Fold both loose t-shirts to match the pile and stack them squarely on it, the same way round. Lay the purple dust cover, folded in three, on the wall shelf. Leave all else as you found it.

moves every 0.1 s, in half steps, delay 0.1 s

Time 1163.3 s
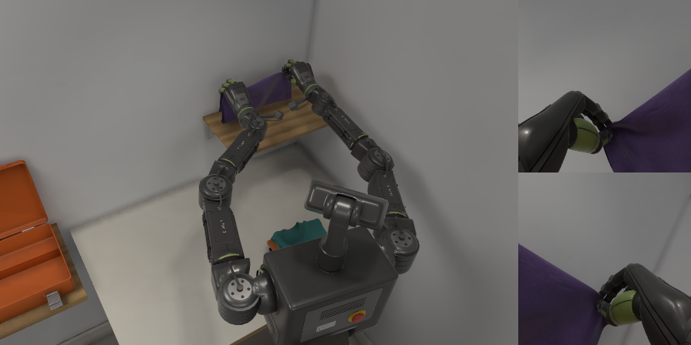C545 R541744625460547578478412542000t516544622i521559626m504557625r487553622l472554609e604755513 L488745592459547578522588459001t514459623i520442626m504443625r487448622l473447609e483748472

L499498494
hold
hold
hold
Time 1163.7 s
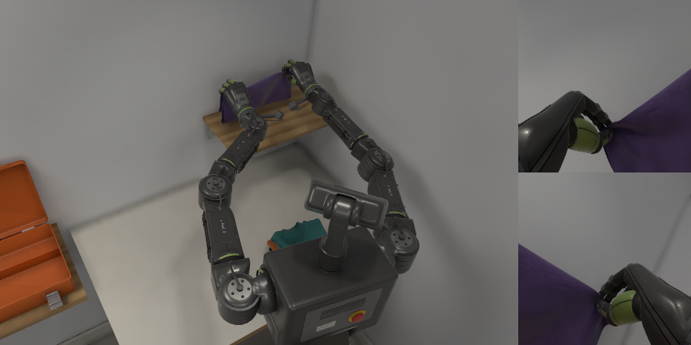C545 R541744625459547578478412542000t516544622i521559626m504557625r487553622l472554609e604755513 L489745592459547578522588459001t514459623i520442626m504443625r487448622l473447609e483748472

hold
R503506497 L501506496
R507514497498500500500 L505514497498500500500
R509522498 L509520498
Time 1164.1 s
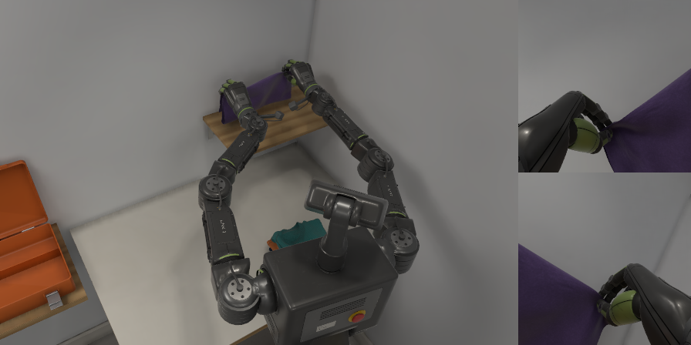C545 R541745625460547578478412542000t516544622i521559626m504557625r487553622l472554609e605756513 L489746592459547578522588458001t514459623i520442626m504443625r487448622l473447609e484749472

R511522496498498500500 L512524494496500499500
R516526485495498497500 L514524483495498497500
R518520473495498497500 L517520473495498497500
R520518468495498497500 L515518469495498497500
